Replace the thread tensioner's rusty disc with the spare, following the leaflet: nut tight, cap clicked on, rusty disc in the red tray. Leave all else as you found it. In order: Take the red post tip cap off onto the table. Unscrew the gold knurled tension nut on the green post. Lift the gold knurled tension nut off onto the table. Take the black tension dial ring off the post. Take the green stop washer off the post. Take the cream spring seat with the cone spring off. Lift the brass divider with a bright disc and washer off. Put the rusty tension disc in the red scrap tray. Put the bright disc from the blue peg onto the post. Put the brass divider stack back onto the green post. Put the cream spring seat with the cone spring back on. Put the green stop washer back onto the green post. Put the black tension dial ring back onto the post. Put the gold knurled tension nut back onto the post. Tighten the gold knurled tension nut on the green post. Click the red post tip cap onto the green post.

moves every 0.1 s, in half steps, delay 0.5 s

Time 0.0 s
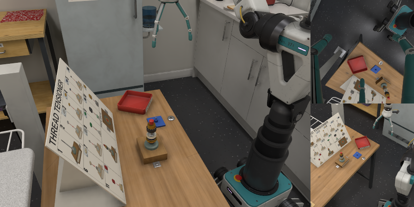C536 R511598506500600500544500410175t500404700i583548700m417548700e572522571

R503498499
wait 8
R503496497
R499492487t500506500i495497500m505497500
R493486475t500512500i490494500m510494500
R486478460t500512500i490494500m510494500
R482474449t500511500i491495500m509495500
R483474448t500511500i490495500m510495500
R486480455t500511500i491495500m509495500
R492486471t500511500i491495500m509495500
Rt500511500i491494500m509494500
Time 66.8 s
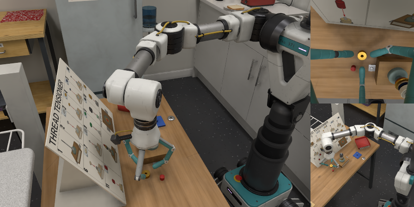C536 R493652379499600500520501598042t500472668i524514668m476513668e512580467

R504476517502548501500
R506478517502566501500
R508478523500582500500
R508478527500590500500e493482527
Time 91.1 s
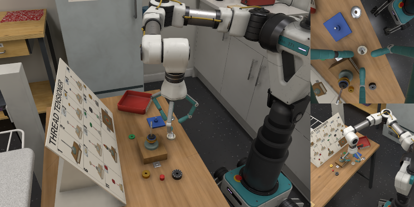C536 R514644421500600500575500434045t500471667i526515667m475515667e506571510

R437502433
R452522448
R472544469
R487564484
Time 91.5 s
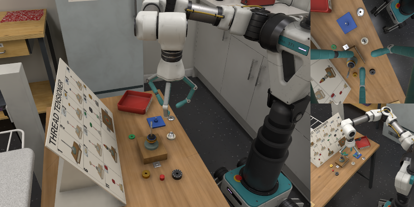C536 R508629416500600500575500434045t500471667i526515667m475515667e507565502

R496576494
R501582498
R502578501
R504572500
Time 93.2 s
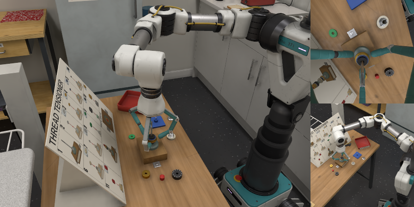C536 R497652404500600500575500434039t500474667i523513667m477513667e506577492

Rt500501500i497498499m503499499
Rt500501500i496498498m504498498
Rt500502500i495497498m505498498
Rt500503499i494497498m505497498
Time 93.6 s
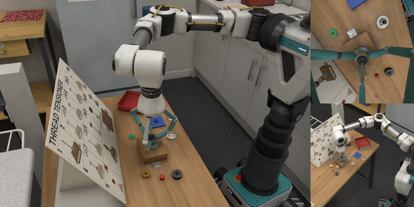C536 R497651404500600500575500434029t500480666i519511666m482510666e506577492

Rt500504498i493497497m506497497
Ri493496496m507496497
Rt500505498i492495496m508496496
Ri491495496m509495496
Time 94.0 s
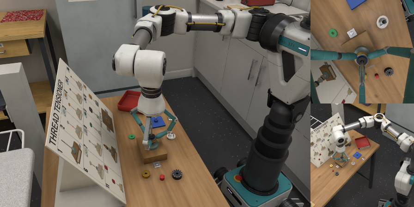C536 R497651404500600500575500434029t500480665i519510666m482510666e506577492

Rt500506497i490494495
R502494501t500507497m510495495
R502490501i489494494m511494494
R503478499t500508496i488493494m512494494e501486503
R503466499t500506497i491494495m510495495
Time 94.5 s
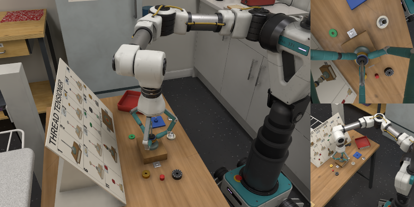C536 R497651404500600500575500434029t500480665i518511666m482510666e506577492

R503454499
R503446499
R503442499
R502442501
R503440499
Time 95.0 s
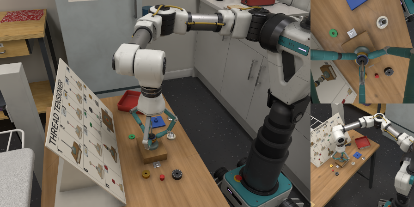C536 R497649404500600500575500434028t500480665i518511666m482510666e506575493

R502440501
R499440502
R495442507
R482458518t500507497i489493495m510494495
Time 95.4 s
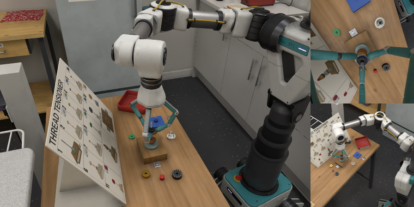C536 R497641404500600500575500434028t500480665i518511666m482510666e507571492

R469476535t500506497i490494495m510495495
R448500554
R433518570i491494495
R427542574
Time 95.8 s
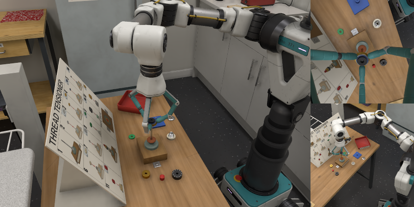C536 R496631404500600500575500434028t500480665i518511666m482510666e507566492

R433564568
R452588549
R473606530
R488612513
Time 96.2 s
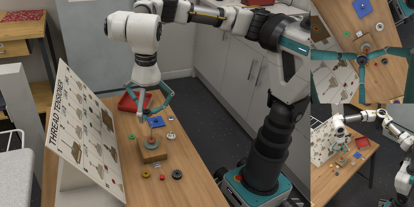C536 R490629410500600500575500434028t500480665i518510666m481510666e507567499

R498610504
R502596501
R504580502
R503556499e500524500
